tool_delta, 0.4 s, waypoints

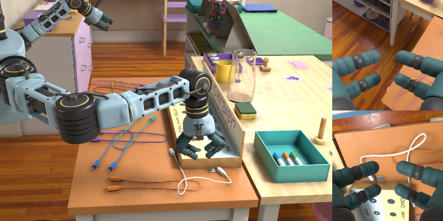R 111 587 963, 14 99 0, -99 14 1, 20, tips 19 -18 109, 19 18 109, -19 18 109, -19 -17 109. L -256 458 1890, 59 64 49, 64 0 -77, 18, tips 19 17 109, 19 -17 109, -19 -17 109, -19 17 109. Base. Camera 696, 1 42 91, 100 -2 0

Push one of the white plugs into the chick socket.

R500499496515505506501t500499500i500500500m500500500r500500500 L500500500500500500500t500500500i500500500m500500500r500500500
